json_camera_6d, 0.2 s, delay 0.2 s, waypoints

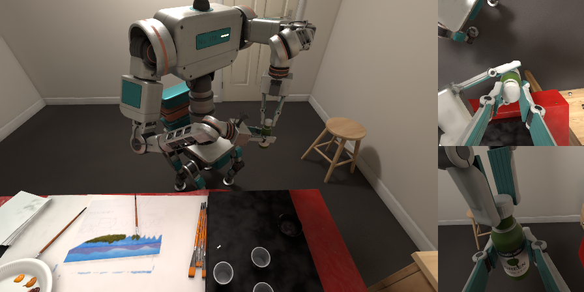R 205 -43 824, 90 7 44, 30 63 -72, 39. L 194 -101 768, 0 75 66, 95 21 -24, 29. Camera 643, 0 -75 -66
{"right": {"position": [0.205, -0.043, 0.824], "rotation": [0.326, -0.775, -0.542, 0.299, 0.628, -0.718], "gripper": 0.039}, "left": {"position": [0.194, -0.101, 0.768], "rotation": [0.317, -0.625, 0.714, 0.949, 0.211, -0.236], "gripper": 0.029}}

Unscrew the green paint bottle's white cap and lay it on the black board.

{"right": {"position": [0.204, -0.040, 0.821], "rotation": [0.326, -0.775, -0.542, 0.301, 0.628, -0.717], "gripper": 0.032}, "left": {"position": [0.195, -0.118, 0.745], "rotation": [0.418, -0.584, 0.696, 0.908, 0.257, -0.331], "gripper": 0.022}}
